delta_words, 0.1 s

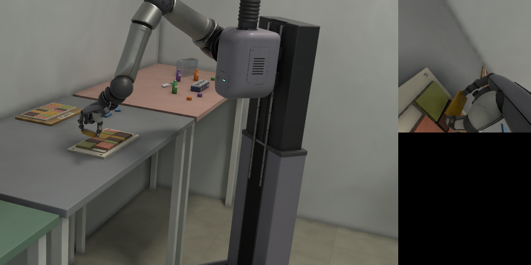R -301 552 1657, -4 99 15, -92 -9 38, 28, tips 13 12 104, 12 67 105, 6 38 53, -8 35 48. Base. Camera 605, 3 30 95, 100 -9 0

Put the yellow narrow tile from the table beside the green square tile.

R right 32 down 3 near 48 tipaway 3 ccw 3 close 15t501514498i501487498m500500500r500501499 B500500500
